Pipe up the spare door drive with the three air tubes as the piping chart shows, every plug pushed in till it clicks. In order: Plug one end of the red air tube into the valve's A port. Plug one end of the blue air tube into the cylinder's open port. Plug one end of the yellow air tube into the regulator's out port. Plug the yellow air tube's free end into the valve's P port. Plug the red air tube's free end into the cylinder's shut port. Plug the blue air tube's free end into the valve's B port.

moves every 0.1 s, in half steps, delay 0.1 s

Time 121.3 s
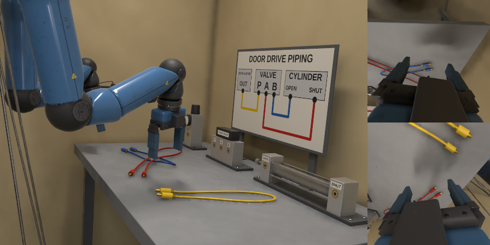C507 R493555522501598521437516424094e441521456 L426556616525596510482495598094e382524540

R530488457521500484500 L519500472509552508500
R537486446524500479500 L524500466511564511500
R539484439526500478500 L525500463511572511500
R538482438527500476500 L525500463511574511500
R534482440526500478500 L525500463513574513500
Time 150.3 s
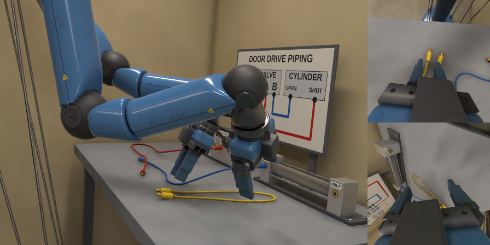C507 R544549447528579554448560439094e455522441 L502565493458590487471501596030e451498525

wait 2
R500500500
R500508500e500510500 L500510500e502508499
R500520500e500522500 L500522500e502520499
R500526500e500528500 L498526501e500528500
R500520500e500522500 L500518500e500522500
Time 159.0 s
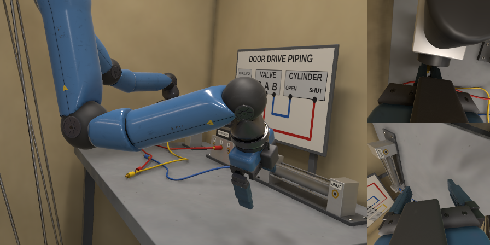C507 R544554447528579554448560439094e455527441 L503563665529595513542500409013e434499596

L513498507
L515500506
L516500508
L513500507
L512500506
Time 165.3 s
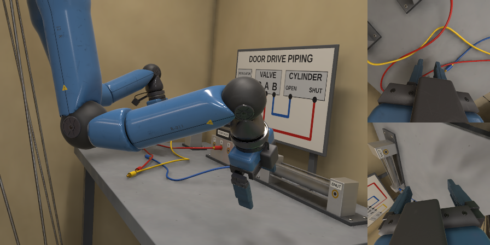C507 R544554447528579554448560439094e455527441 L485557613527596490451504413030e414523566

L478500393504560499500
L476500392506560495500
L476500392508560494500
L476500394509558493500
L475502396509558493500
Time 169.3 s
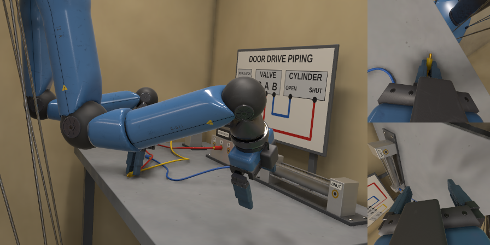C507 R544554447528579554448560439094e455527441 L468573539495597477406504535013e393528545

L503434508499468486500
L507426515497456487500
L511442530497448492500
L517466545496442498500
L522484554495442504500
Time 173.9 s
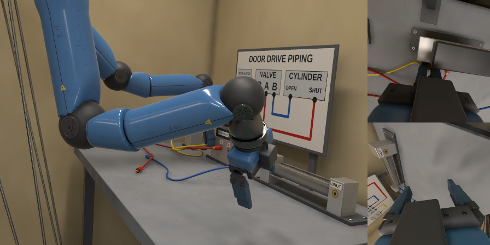C507 R544554446528579554448560439094e455527441 L530564612520598509541500409013e447504572

L498500501
L497500500
hold
hold
R488500517497504502500 L500500500500500500517
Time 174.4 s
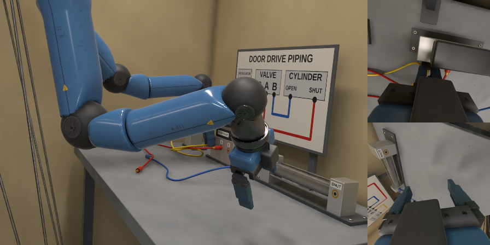C507 R544554447528579554448560439094e455527441 L530564612521597510541500409013e446506571

R478500540494510505492 L501500502
R465502560492514506500
R458502573489516506487
R453502580488518507500 L493492498
R450502582489518509495 L485480494
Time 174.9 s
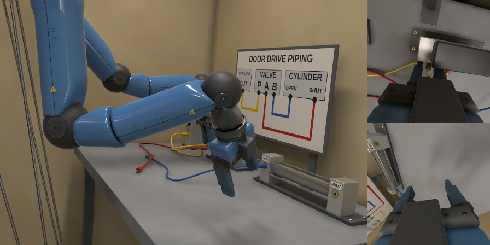C507 R534554463529586543437551442081e441528447 L530563612521597509541500409030e445506571

R448502583489518509500 L471468495502500499500
R448502583489520509494 L457460500502500496500
R451502584489520509500 L446466525504500489500
R451502584489518509495 L436478552508500484500
R448502586489518509500 L434488564509500483500
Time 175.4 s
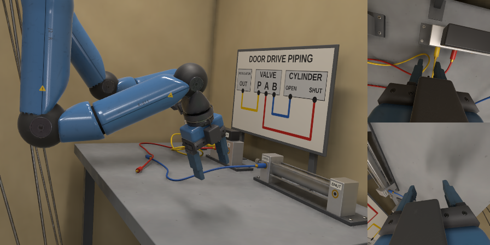C507 R520555486529592526423539449065e432528446 L517555616529595513541500409030e433515569

R448502586489520509494 L434490569508500481500
R449502585489520509500 L433490570508500481500
R450502582489518509495 L433490567508500481500
R450502582490518510500 L435490566510498480500
R449502585492518509495 L436490568510498480500
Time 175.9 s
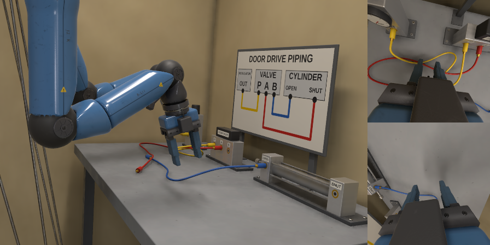C507 R505556509525596510412527461054e439528449 L498552635546586521542500409030e416522569

R449502585493518508500 L434490569508500481500
R448500583495518506494 L434488569509500483500
R447500585499516506500 L438490561509500483500
R448502586504516505495 L448490553508500484500
R448502583504516505500 L459494539506500488500
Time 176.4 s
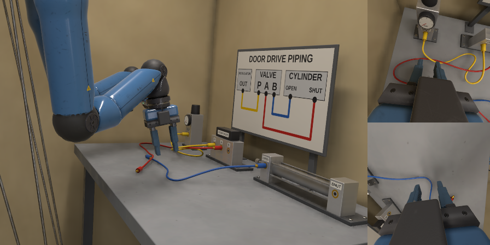C507 R489556535521598502405521477038e445527464 L480549654560575528541501409030e406524569

R450500582505516506495 L472496526504500492500
R449504581503518510500 L485496514
R451512576500518513497
R453522567494520515500
R458530553488522517500
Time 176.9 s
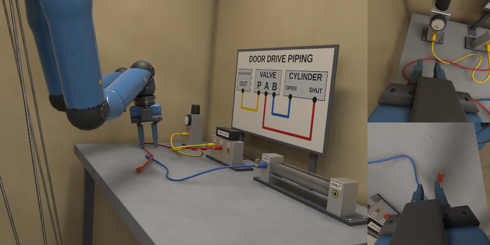C507 R476559554513599498401513493030e447522481 L477548656562573529541501409030e404524570

R469532535487518515500
R481530518487512513500 L500500500
R491516507492506506500
hold
R499500498501500502500
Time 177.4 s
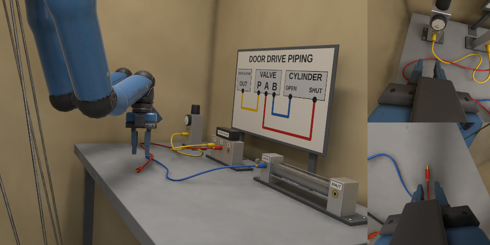C507 R471565559504599487400504503030e449517490 L477549656562573529541501409030e404524570

R499500498
hold
hold
R502508496494502502500
R501518492487502503500
R501522489484502505500
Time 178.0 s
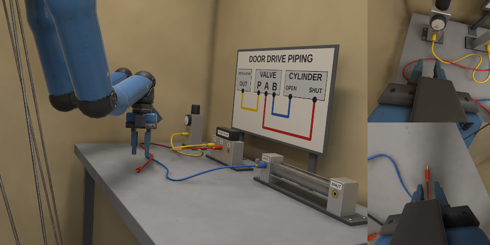C507 R471567558502598483400502503030e449516492 L477548656562573529542501409030e404524570

R501522489484502505500
R500526487487500503500
R501530484491500502500
R499528486
R499522488
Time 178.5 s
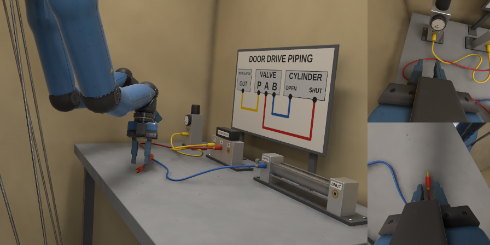C507 R471574555499596472400500504030e450515494 L477548656562573529542501409030e404524570

R499512493
hold
hold
R500500500500500500470
hold
hold
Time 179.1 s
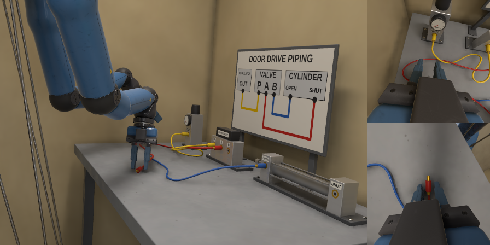C507 R471577554499596473400500504030e450515493 L477548656562573529541501409030e404524570

hold
hold
hold
hold
hold
R500478500512494496500
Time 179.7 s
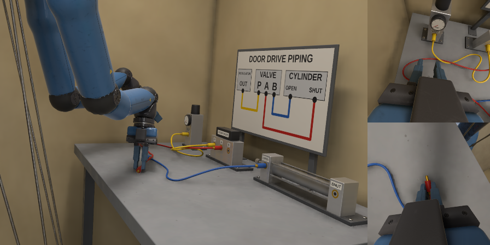C507 R471577554499596472400500504013e450515493 L477548656562573529541501409030e404524570

R502452499527484492500
R511430489533474487500
R526420475529464482500
R547436456516458482500
R567460440501456482500
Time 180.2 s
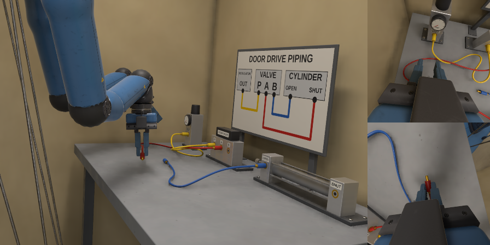C507 R475561550513599498402512482013e446523476 L477548656562573529541501409030e404524570

R578482434491456485500
R581492432486458485500
R580496430484462489500
R579496429479464493500
R579496429479464496500
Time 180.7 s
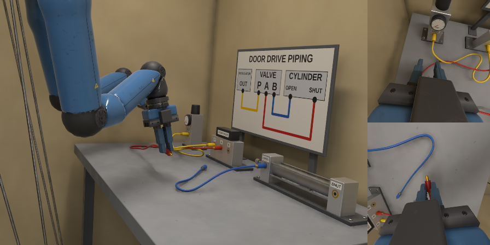C507 R499557530526596495421518441013e448526467 L477548656562573529541501409030e404524570

R580496430480464500500
R580496433481464505500
R580494433484464505500
R578494431486464505500
R577496430489464506500
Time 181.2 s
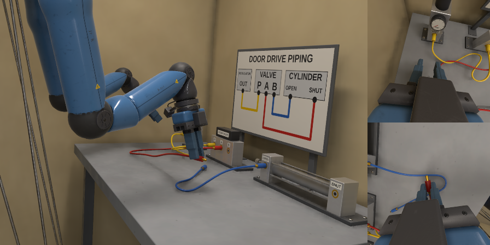C507 R519556513526596489444505418013e454526464 L477548656562573529541501409030e404524570

R577496430492462503500
R578496431496462501500
R577494433498460501500
R577494433500460500500
R578496431499460498500
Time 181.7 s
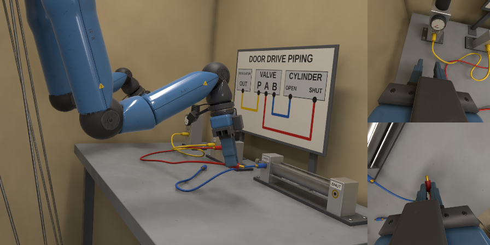C507 R541555495526596494477500403013e461524460 L477548656562573529541501409030e404524570

R577496433499460498500
R576496431500460500500
R577498433500460500500
R578508437499458498500
R575522447499458498500
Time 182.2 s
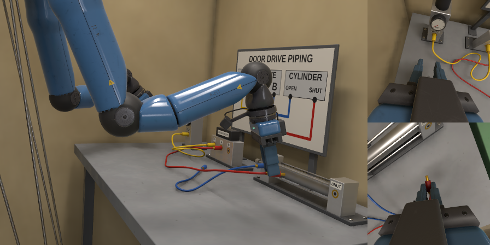C507 R564555476526596505516501401013e475520456 L477548656562573529541501409030e404524570

R569538469499462498500
R560548489499470498500
R549534505499482498500
R537512512 L500500500
R520500510
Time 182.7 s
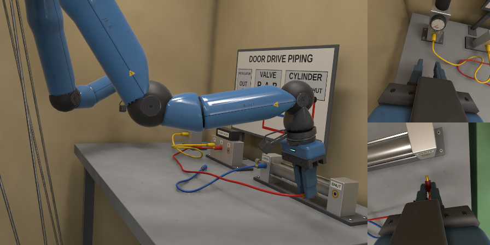C507 R581564471525596511541500409013e488513455 L477548656562573529541501409030e404524570

hold
hold
hold
R500500500
hold
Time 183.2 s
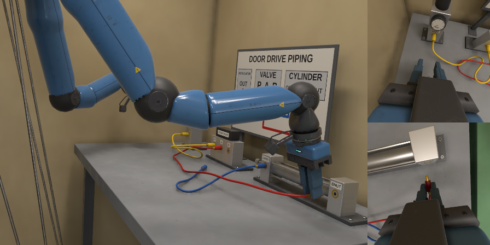C507 R582564472525596511541500409013e488513455 L477548656562573529541501409030e404524570

hold
hold
hold
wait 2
R500500497
hold
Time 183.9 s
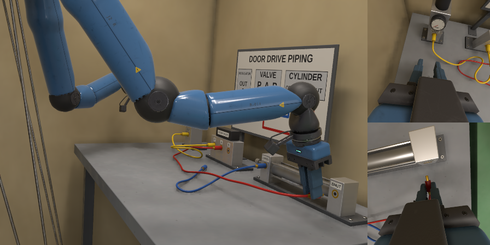C507 R582564472525596511541500409013e488513455 L477548656562573529541501409030e404524570

hold
R500498497500498500500
hold
R500500500
hold
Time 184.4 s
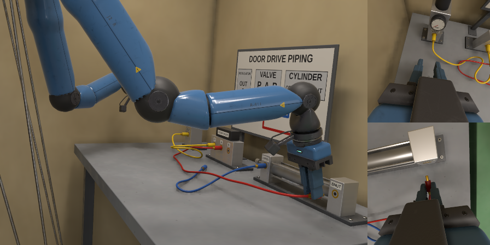C507 R582564472525596511542500409013e489513455 L477548656562573529541501409030e404524570

R503498500
R514496499
R524496499
R527496502
R522496503
R518496504500500500500
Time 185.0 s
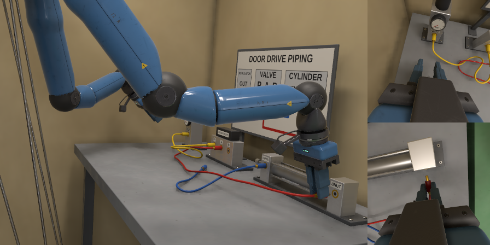C507 R588563473525596511542500409013e494509455 L477548656562573529541501409030e404524570

R514498505
R512498506
R511500504
R510500503
hold
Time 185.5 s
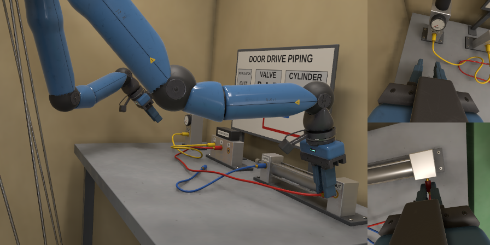C507 R591563474524596511542500409013e498506456 L477548656562573529541501409030e404524570

R506500501
hold
hold
hold
hold
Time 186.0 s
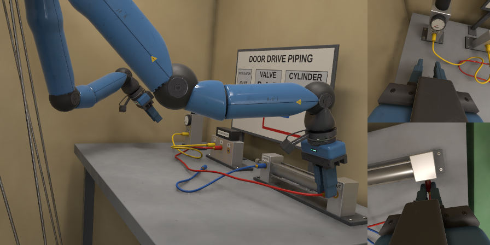C507 R591563474524596511542500409013e498505456 L477548656562573529541501409030e404524570

R510500503
R518500506
R521500507
R523500507
R521500507
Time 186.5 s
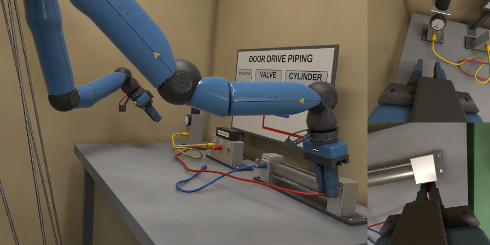C507 R593563475523597511542500409013e501502457 L477548656562573529541501409030e404524570

hold
R507498502
R500498497
R499498498
R499498498
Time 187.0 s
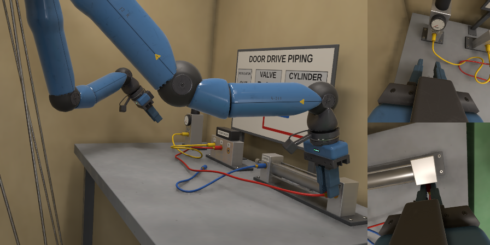C507 R593564475524596511542500409013e499504457 L477549656562573529542501409030e405524570

hold
hold
hold
R500498500500500500516
hold
hold
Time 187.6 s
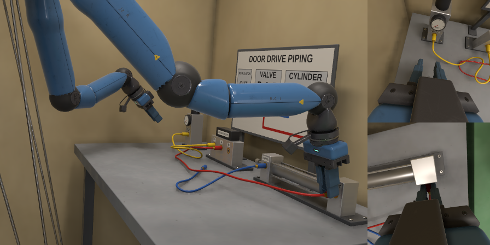C507 R593563475524596511541500409022e499504457 L477548656562573529542501409030e404524570

hold
R492492496
R484480495
R469468499502498499500
R455462510503494498500
